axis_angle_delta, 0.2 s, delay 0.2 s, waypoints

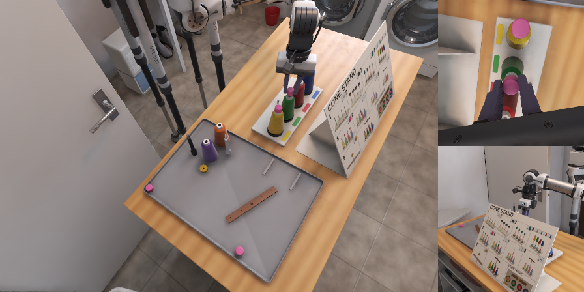R 660 88 164, 11 -14 -98, -79 -62 0, 23. Base. Camera 1020 -397 820, -45 23 -86, 60 79 -11

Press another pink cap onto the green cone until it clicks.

position: 0.0 0.0 -1.9; gripper: 0.0
base: 0.0 0.0 0.0
